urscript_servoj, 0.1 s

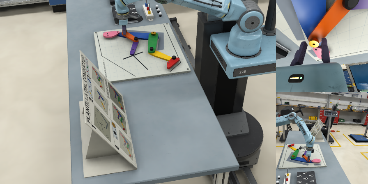R joints 97 66 -50 75 32 72 -73, -265 -535 48, 0 0 -100, 98 -18 0, 42. Torso joints 523. Base. Camera 1469 -710 1061, -76 10 -64, 17 98 -5
servoj([1.6854, 1.1604, -0.8643, 1.3174, 0.5602, 1.2621, -1.2712])
rq_move(105)
set_torso([0.523])
set_base([0.000, 0.000, 0.0000])

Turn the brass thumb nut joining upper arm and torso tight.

servoj([1.7373, 1.0909, -0.7353, 1.3617, 0.4712, 1.1578, -1.6955])
set_base([0.000, 0.000, 0.0006])
